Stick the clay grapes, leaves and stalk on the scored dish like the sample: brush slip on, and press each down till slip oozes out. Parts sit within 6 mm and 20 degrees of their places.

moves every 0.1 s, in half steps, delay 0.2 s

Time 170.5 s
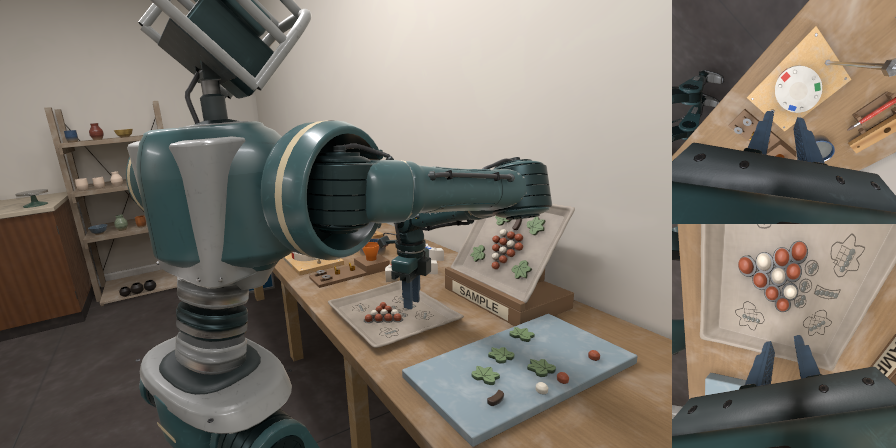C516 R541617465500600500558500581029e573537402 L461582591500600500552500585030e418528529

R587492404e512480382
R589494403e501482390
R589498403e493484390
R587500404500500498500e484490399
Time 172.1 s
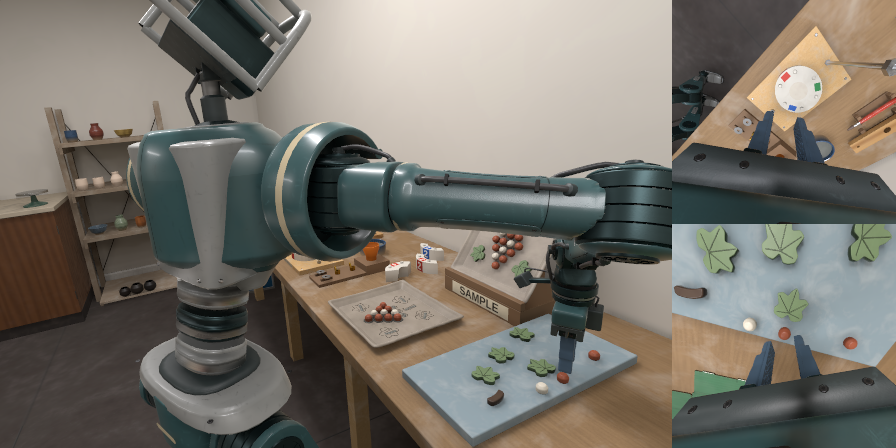C516 R597620403500600500558500582029e571531341 L461582591500600500552500585030e418528529

hold
hold
R498516502
R499532504500500500496
R498530502
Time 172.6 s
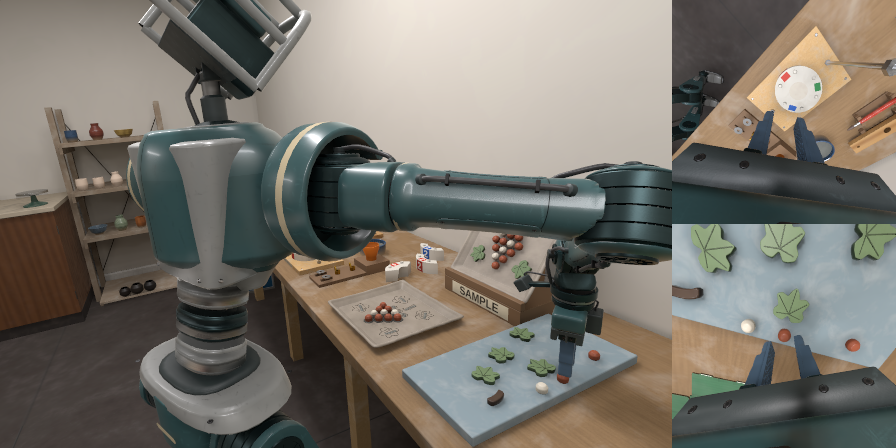C516 R597621403500600500558500582029e571531342 L461582591500600500552500585030e418528529

R500518500
R500510500
R500504500
hold
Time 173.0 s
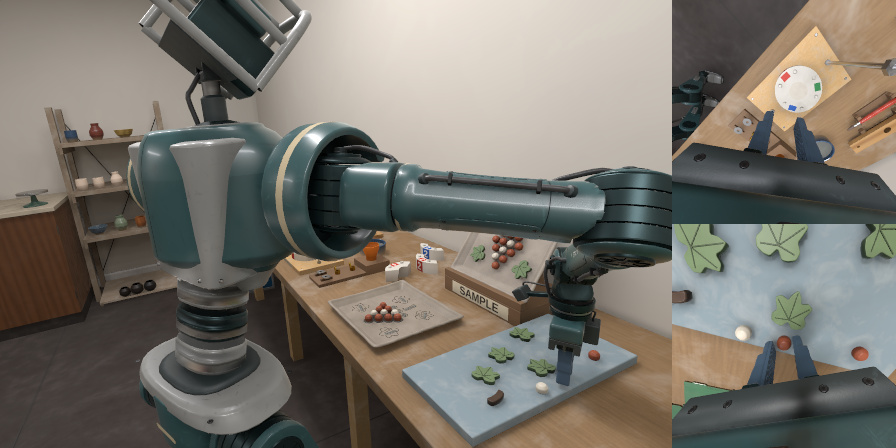C516 R596627403500600500558500582025e572533344 L461582591500600500552500585030e418528529

R500500500500500500492
hold
hold
hold
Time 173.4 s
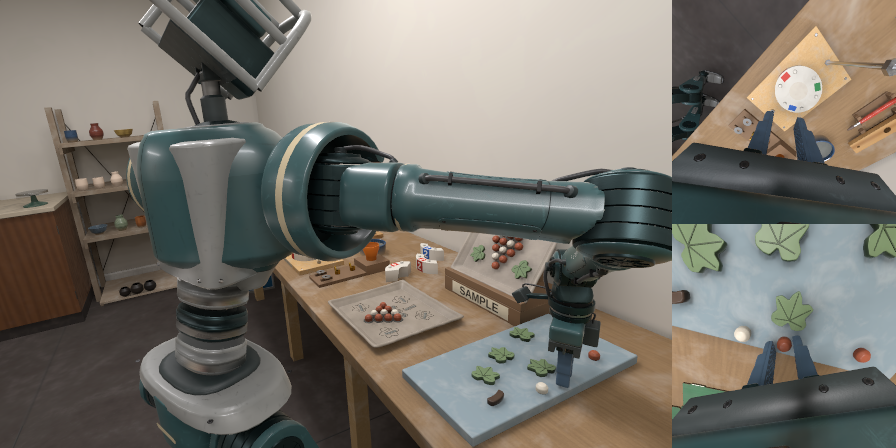C516 R596627403500600500558500582023e572533344 L461582591500600500552500585030e418528529

hold
R500500500500500500497
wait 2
R500486500
R500472500
R500460500
R495458505500498500500
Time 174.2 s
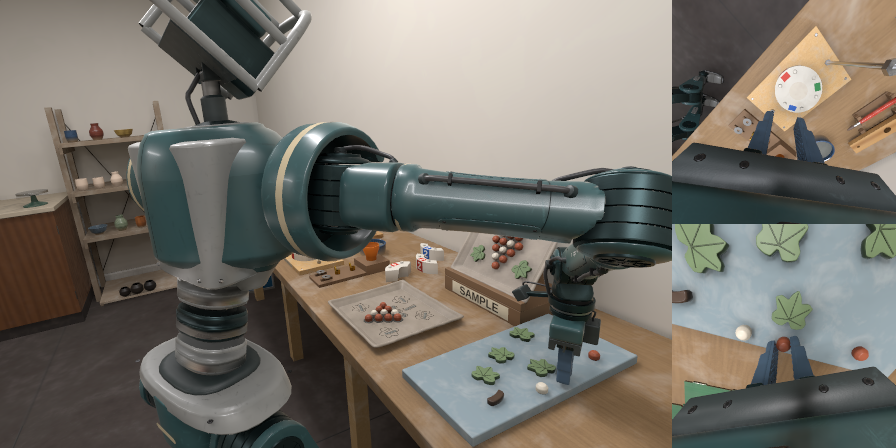C516 R596625403500600500558500582019e572533344 L461582591500600500552500585030e418528529

R477460530502488500500e505486507
R453470559500476500500e513490528
R437478582500468500500e521498551
R429488592500464500500e527500570
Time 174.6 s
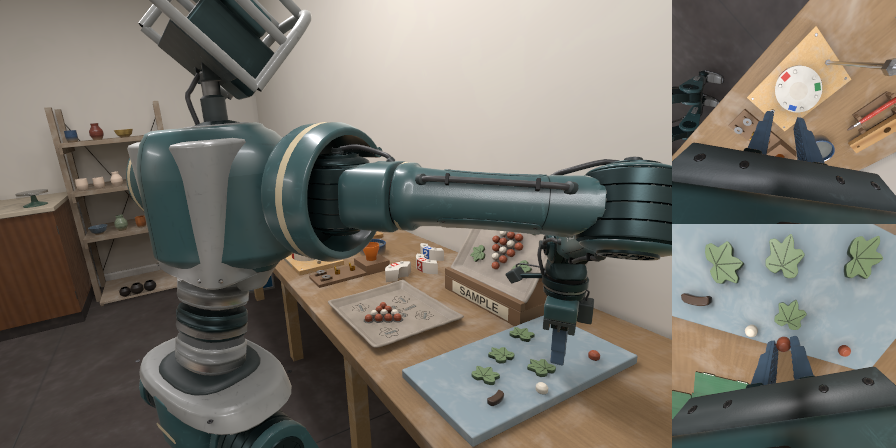C516 R593617407500600500553499585019e571530342 L461582591500600500552500585030e418528529

R426492596500462500500e524504581
R424492597500460500500e522502590
R424496597500460502500
R426498598500462502500
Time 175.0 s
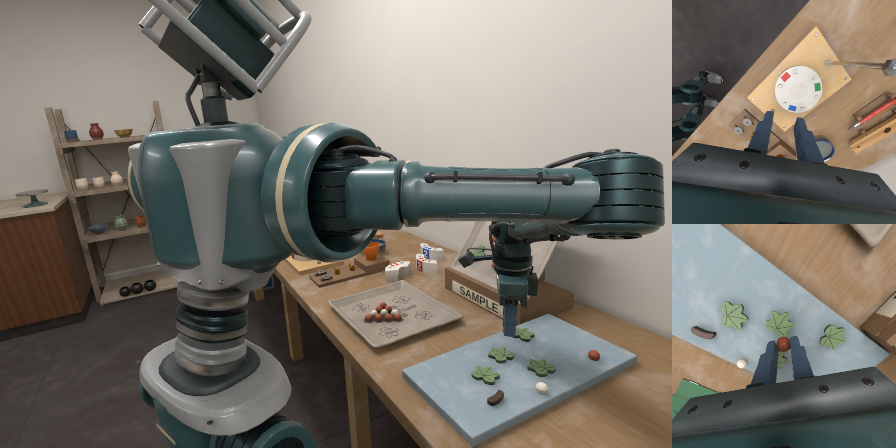C516 R578614427501600500528500596019e576530356 L461581591500600500552500585030e418528529

R426500596500462500500
R424500599502460500500
R424504597500462500500
R426506596500462500500e477508612
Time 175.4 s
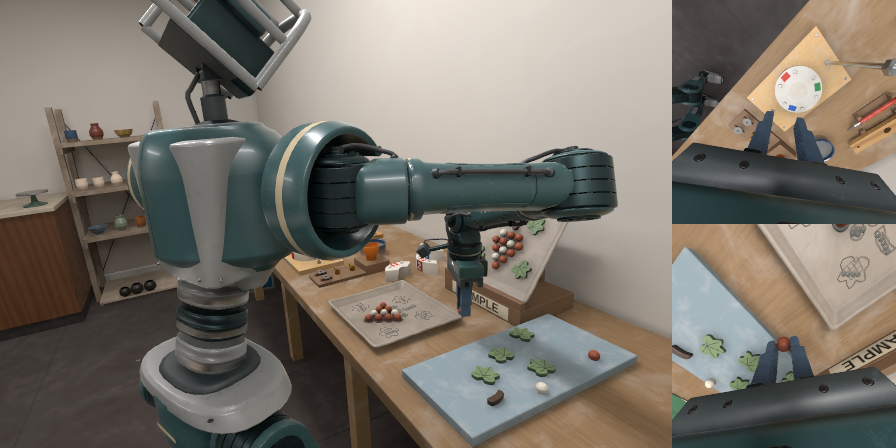C516 R562614449500600500499500600019e579531378 L461582591500600500552500585030e418528529

R426508598502460500500e468508609
R427508596502462500500e459510605
R429514592500464500500
R435518582500468500500
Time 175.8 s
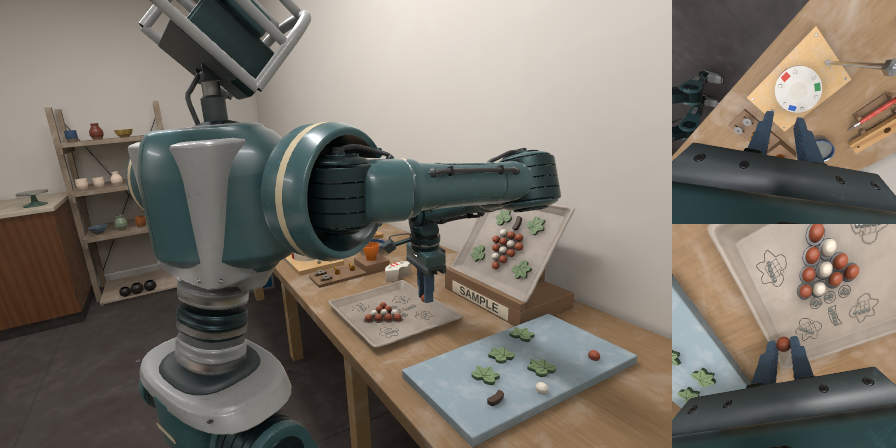C516 R546615470500600500470500595019e574534402 L461582591500600500552500585030e418528529

R452522561502476502500
R474522537502486502500
R489524516502494500500
R497524505
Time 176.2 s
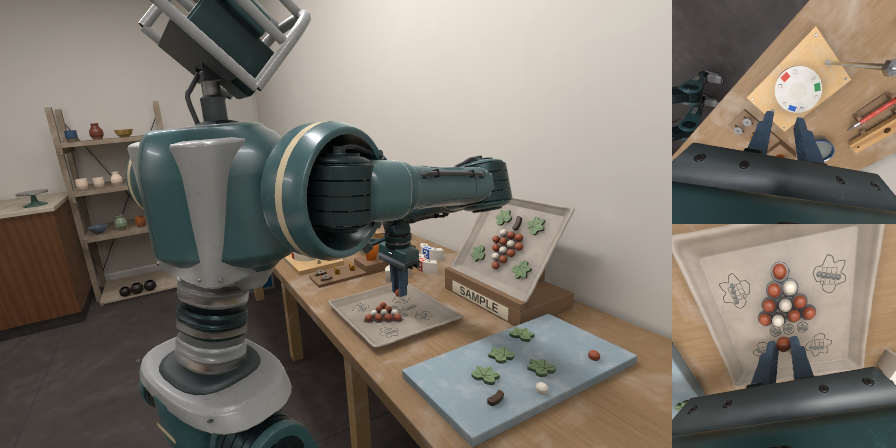C516 R534619485500600500451500587019e564538421 L461582591500600500552500585030e418528529

R500522500
R502518498
R502510500
hold
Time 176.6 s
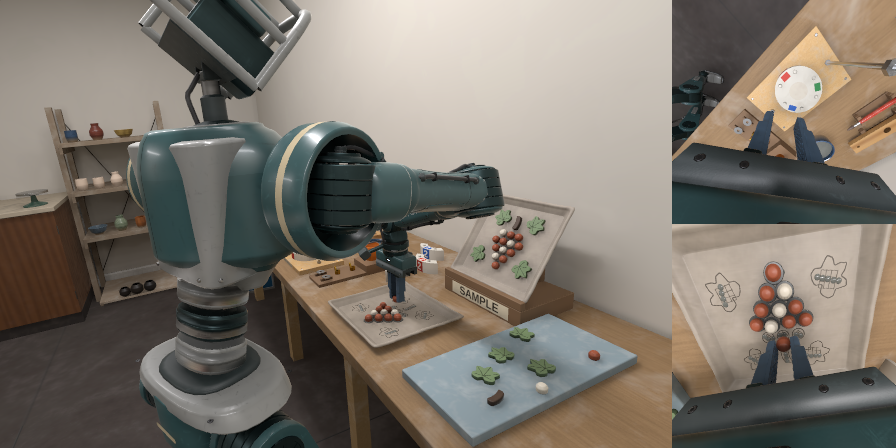C516 R533624486500600500449500586019e561541423 L461582591500600500552500585030e418528529

hold
hold
R502520500
R502536500
R502536498
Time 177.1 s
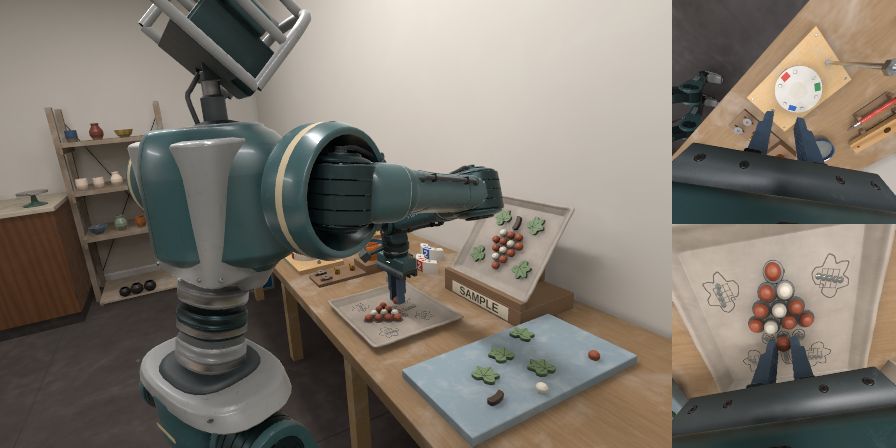C516 R533625487500600500450500586019e561542423 L461582591500600500552500585030e418528529

R502522500
R500512500
hold
R498508500
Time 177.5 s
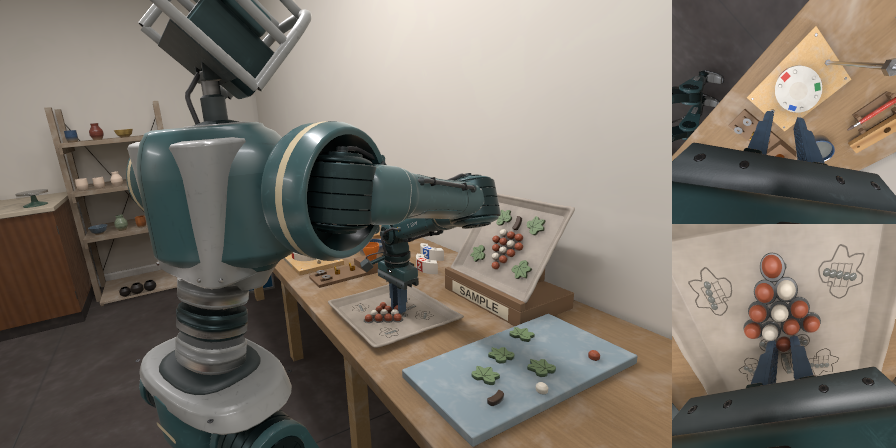C516 R534631486500600500450500586019e560545423 L461582591500600500552500585030e418528529

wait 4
R498506500
R498504500
hold
R498502500500498500505
hold
hold
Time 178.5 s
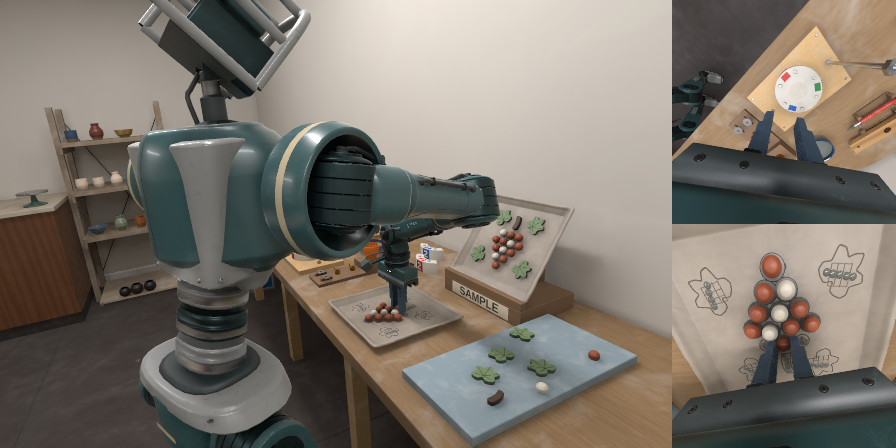C516 R534631486500600500450500586019e560545423 L461582591500600500552500585030e418528529

hold
R500498500
R500488500
R500478500
R500466500
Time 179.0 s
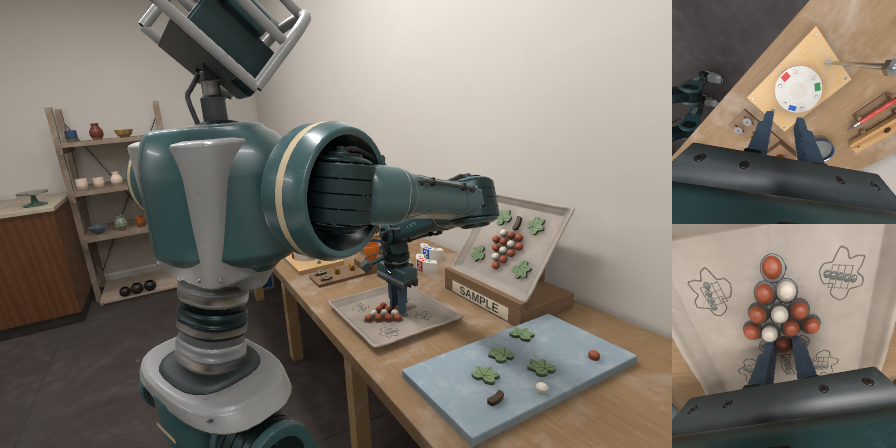C516 R533631486500600500449500586024e559545423 L461582591500600500552500585030e418528529

R503458495500500500505
R518452475
R533452445
R547460421
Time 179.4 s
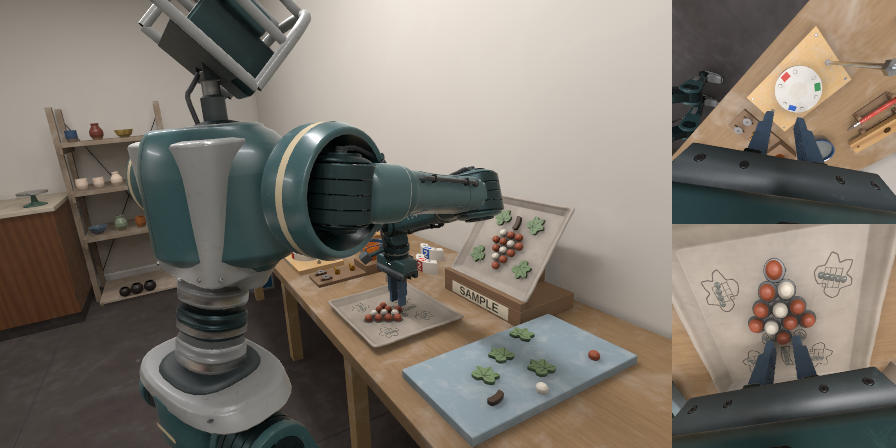C516 R533625486501600500449500586026e561542422 L461582591500600500552500585030e418528529

R554472405e551468410
R559482396e547474396
R561488396e538478392
R563492396
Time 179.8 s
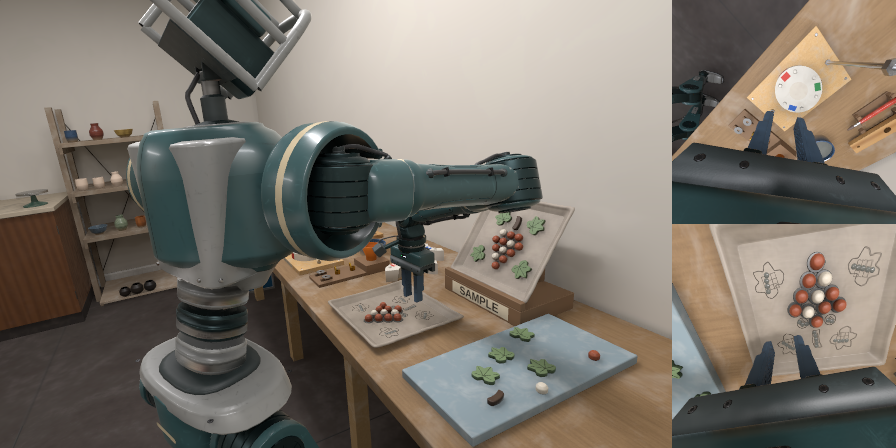C516 R543616470501600501449500586029e572534407 L461582591500600500552500585030e418528529

R561494396
R561498394
R563498396
R561500396
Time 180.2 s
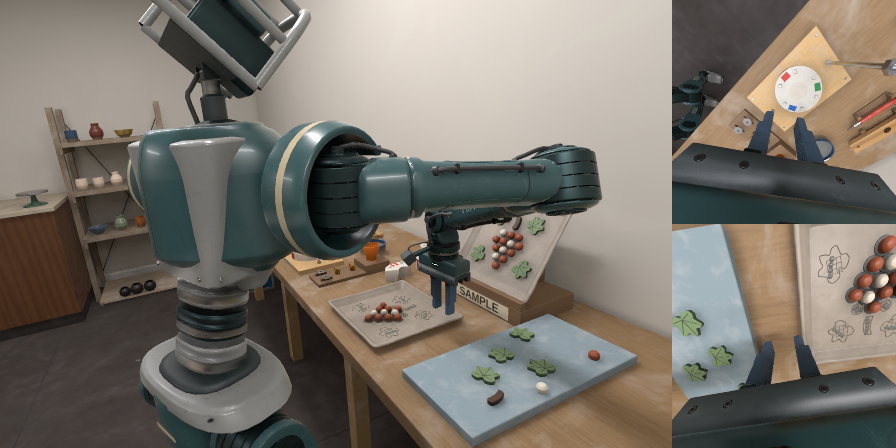C516 R557614445500600501449499586029e579530375 L461582591500600500552500585030e418528529

R561502396
R563504396
R561506396
R560508400
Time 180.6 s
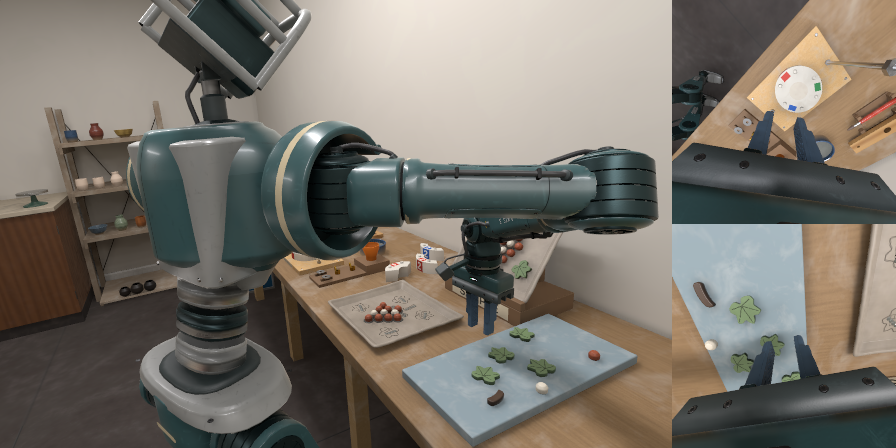C516 R569614425500600501449500586029e576530356 L461582591500600500552500585030e418528529

R554510411
R539512432
R525514457
R513518480
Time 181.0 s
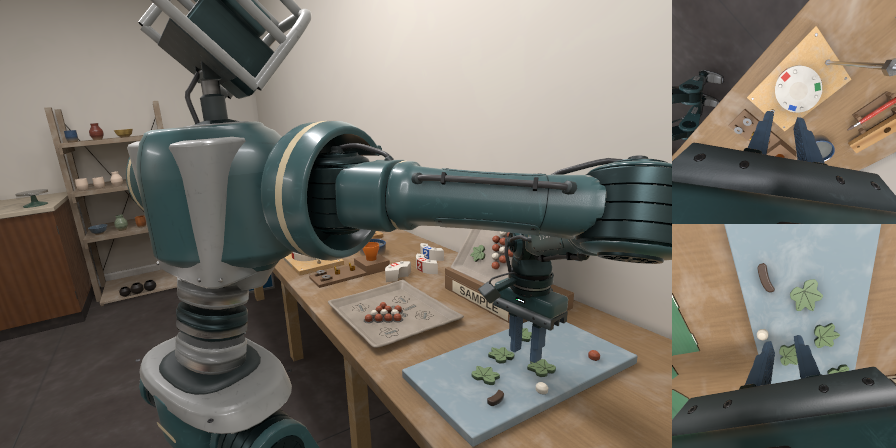C516 R581615404500600500449500586029e568529337 L461582591500600500552500585030e418528529

R505520495
R500520502
R498518500
R500512498
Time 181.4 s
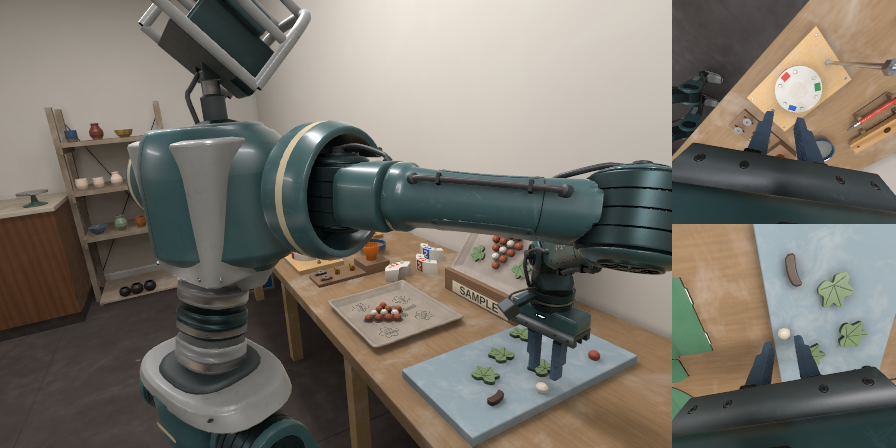C516 R584619398500600500449500586029e566530334 L461582591500600500552500585030e418528529

hold
R500500502
hold
hold
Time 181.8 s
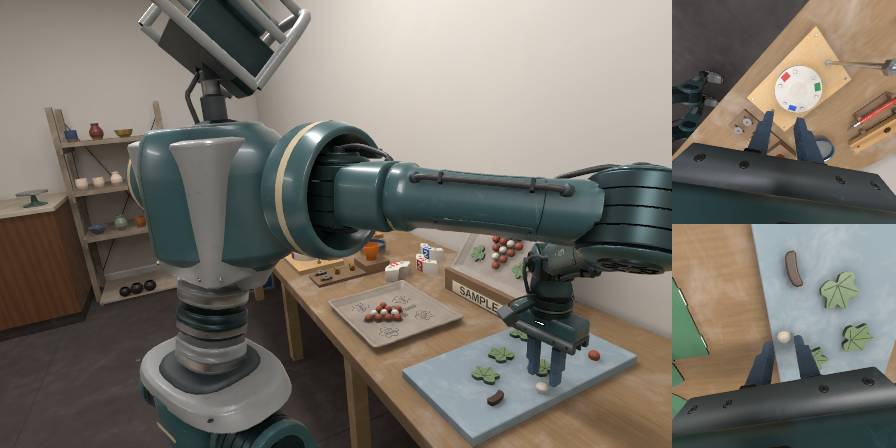C516 R584621398500600500449500586029e567530335 L461582591500600500552500585030e418528529

hold
R500516502
R502532502500500500496
R502532500
R500518500
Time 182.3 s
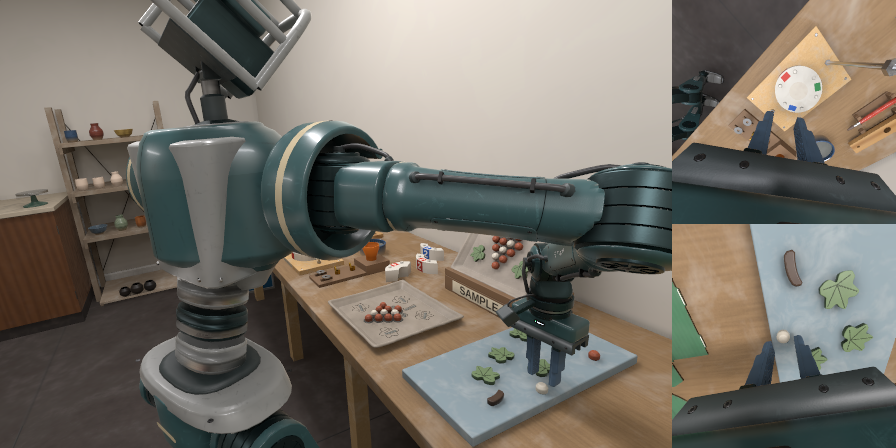C516 R584622398500600500449500586029e567530336 L461582591500600500552500585030e418528529

R498508500
R500504500
hold
hold
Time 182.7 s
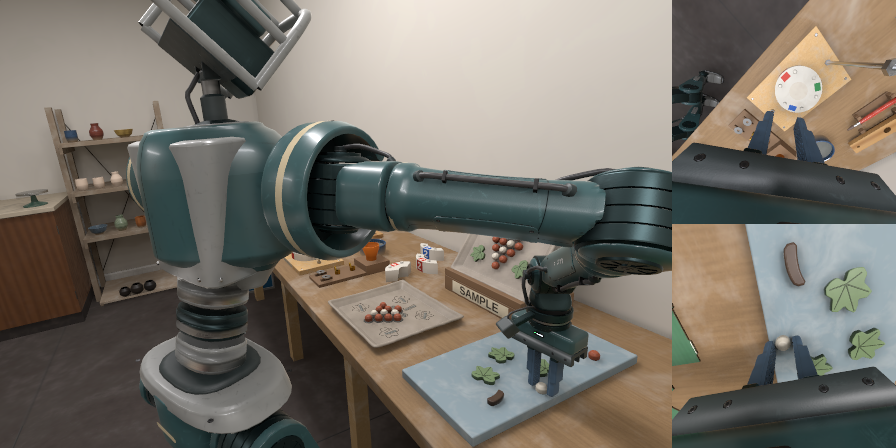C516 R584627398500600500449500586025e569531338 L461582591500600500552500585030e418528529

R500500500500500500492
hold
hold
hold
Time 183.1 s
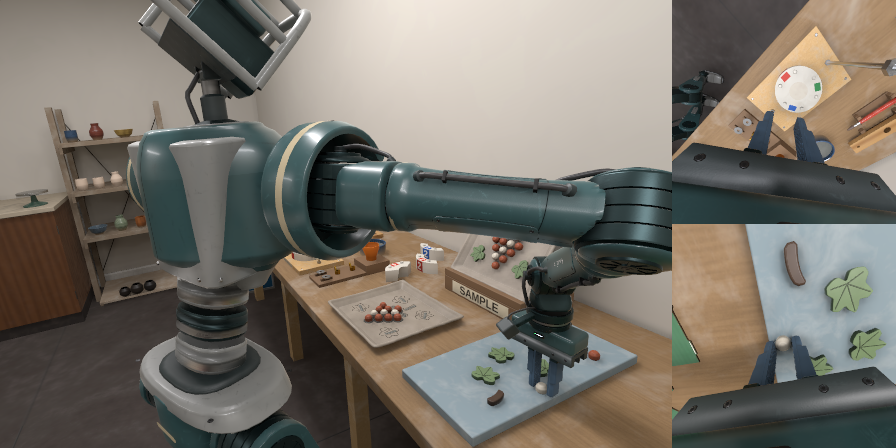C516 R585627398500600500449500586019e569531338 L461582591500600500552500585030e418528529

hold
R500500500500500500497
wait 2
R500486500
R500472500
R500460500
R497456505
R480460534500496500500e508490511
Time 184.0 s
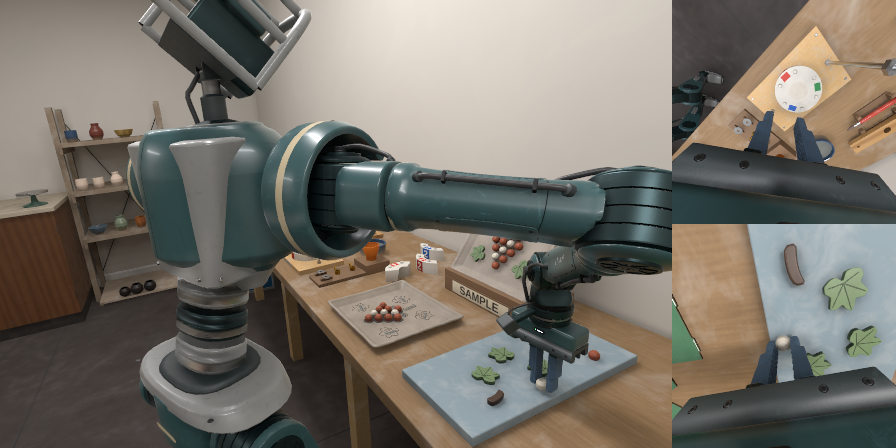C516 R585624398500600500449500586019e568531336 L461582591500600500552500585030e418528529

R461470568500490500500e526494542
R448478594500486500500e539492574
R439486606500486500500e541494594
R438490610500484500500e537500607
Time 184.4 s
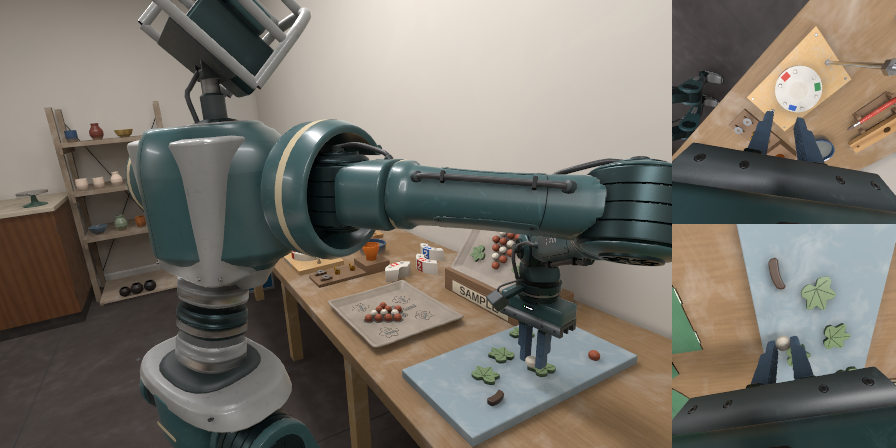C516 R580616406500600500446500584019e569529339 L461582591500600500552500585030e418528529

R436494611500484502500e530502614
R438496610500484502500
R436498611500484500500
R436500611500484500500
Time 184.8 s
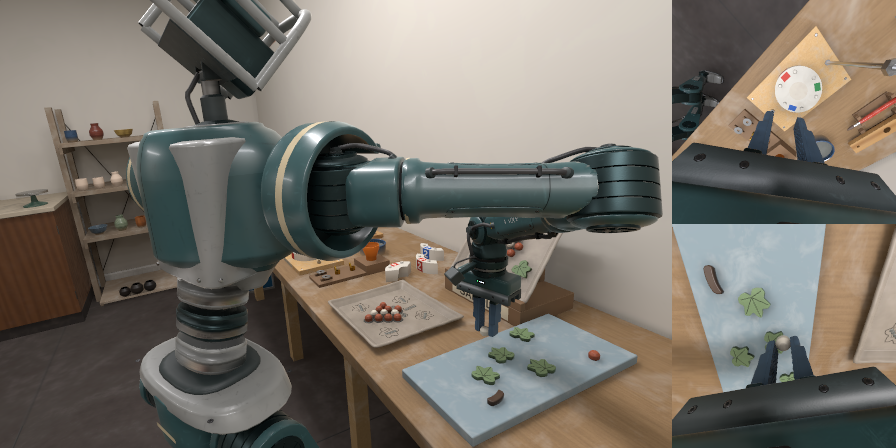C516 R568614429500600500437500577019e577529361 L461582591500600500552500585030e418528529

R437500613500484500500
R438502610502484500500e477508624
R436504611502484500500
R438508610502484502500
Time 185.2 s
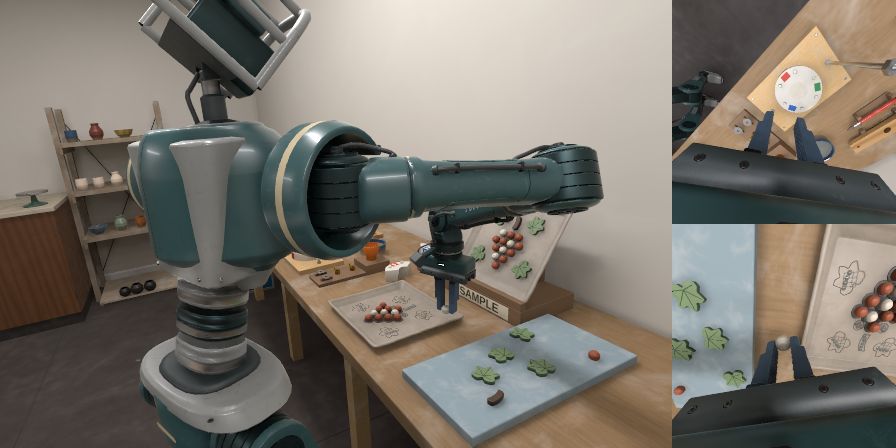C516 R554614453500600499428501569019e578531388 L461582591500600500552500585030e418528529

R438512610502484502500
R441514606502486500500
R446518597500486500500
R460522572500490500500
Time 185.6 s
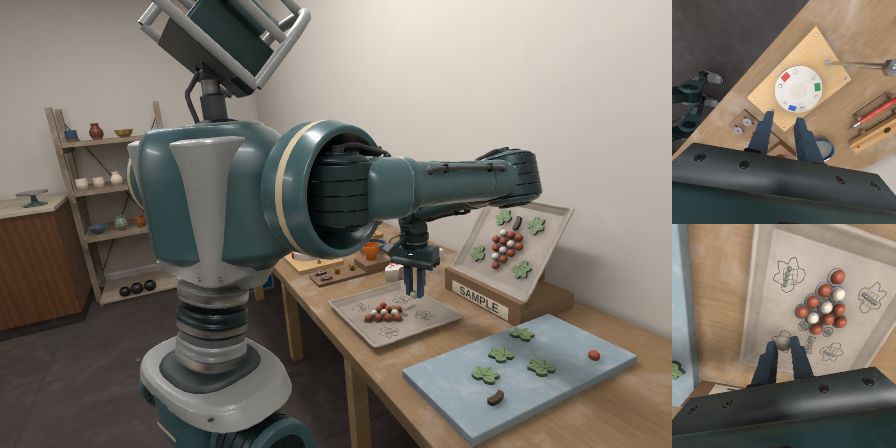C516 R541616477500600500420500560019e569534413 L461582591500600500552500585030e418528529

R477524543502494500500
R493526519
R499524504
R500522500
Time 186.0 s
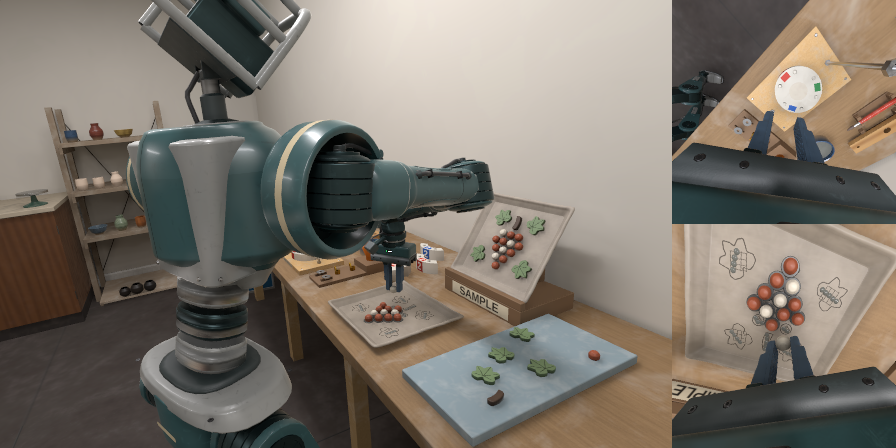C516 R532620493500600500416500554019e558539427 L461582591500600500552500585030e418528529

R502518500
R502512500
hold
hold
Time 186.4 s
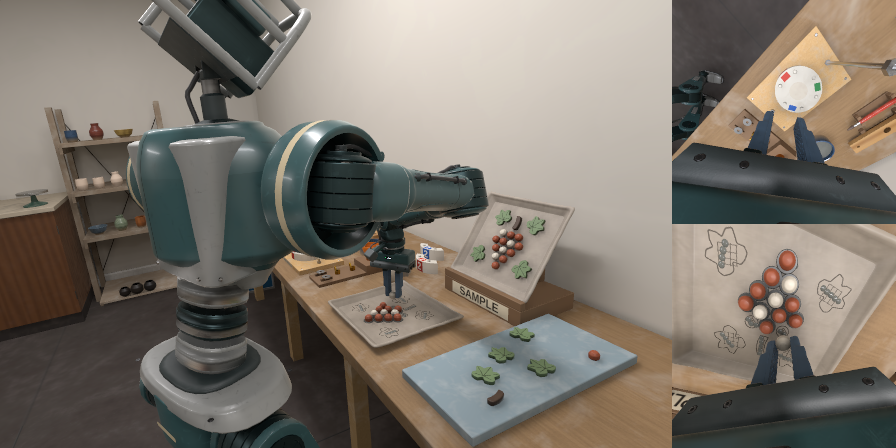C516 R532625493500600500416500554019e556542428 L461582591500600500552500585030e418528529

hold
R502518500
R502536500
R500536498
R500524500
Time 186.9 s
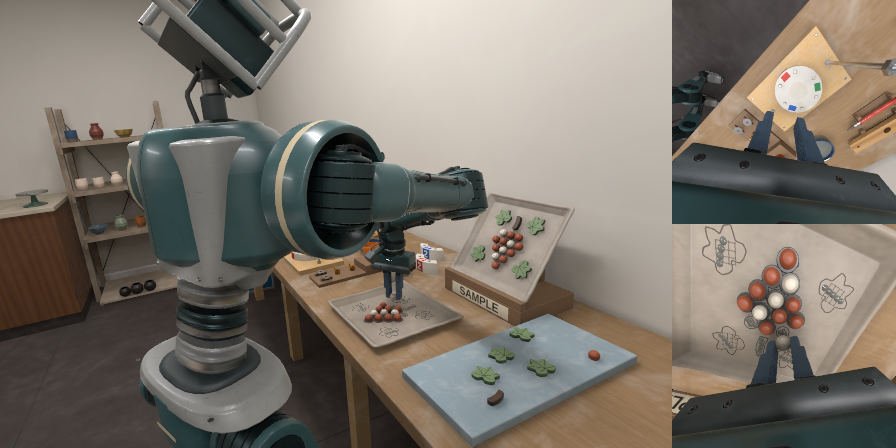C516 R532627493500600500416500554019e556543428 L461582591500600500552500585030e418528529

R500512500
hold
hold
hold
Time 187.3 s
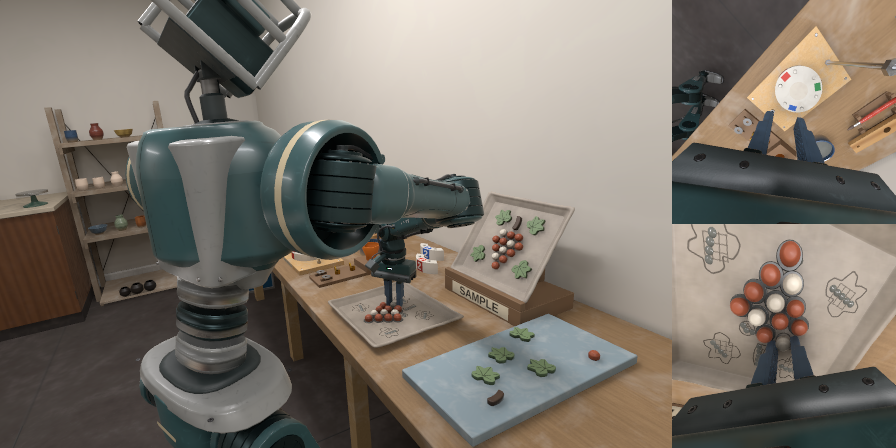C516 R532631493500600500416500554019e554546428 L461581591500600500552500585030e418528529

R500508500
hold
hold
R500506500
R500504500
R500502500
R500502500500500500505
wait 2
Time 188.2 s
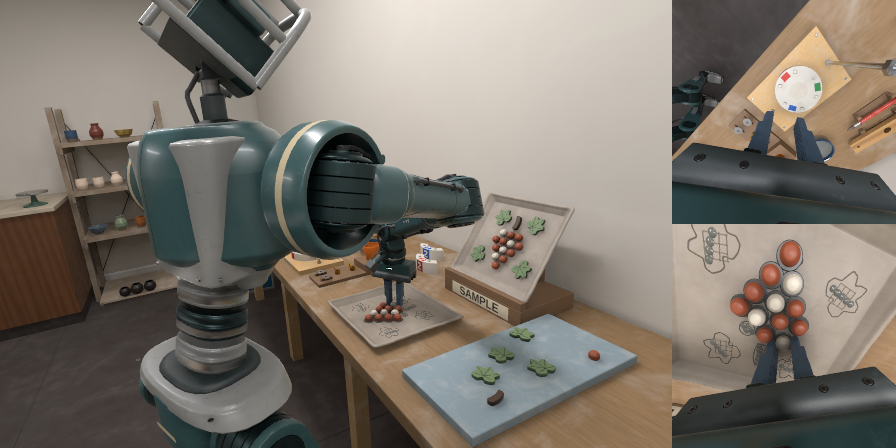C516 R532631493500600500416500554019e554546428 L461582591500600500552500585030e418528529

R500500500
R500498500
R500490500
R500478500
R500466500
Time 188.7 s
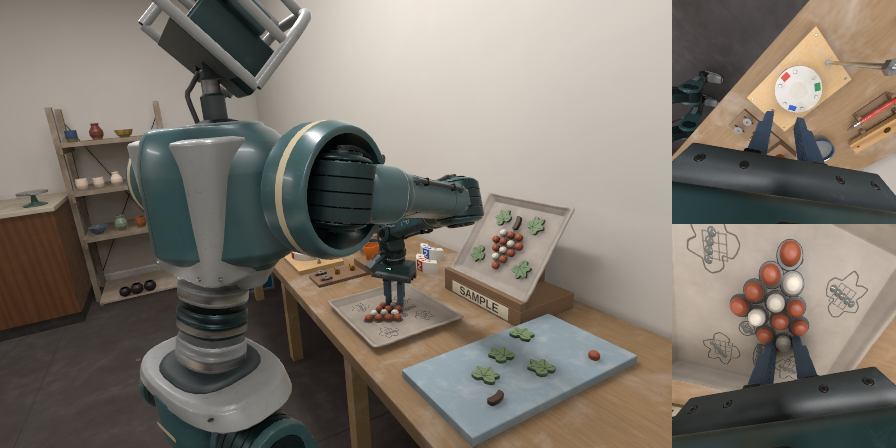C516 R532631493500600500416500554024e554546428 L461582591500600500552500585030e418528529

R506456497500502500505
R525452479500510500500
R550452459500518500500e549460453
R573462441500526500500e556462437
